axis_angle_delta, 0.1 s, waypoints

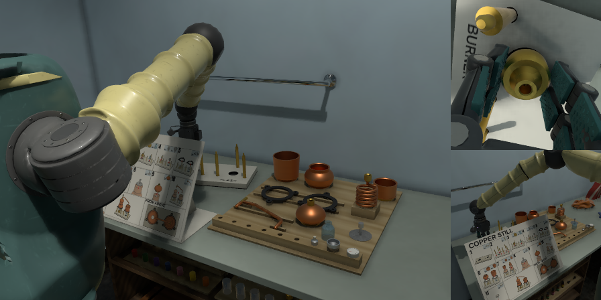R 813 234 821, 0 0 -100, 95 32 0, 47. Camera -267 -781 1397, 74 58 -34, 60 -80 -6

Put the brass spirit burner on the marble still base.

position: 0.1 -0.2 0.1; rotation: -0.48 -0.22 -0.85 0.4; gripper: 3.7
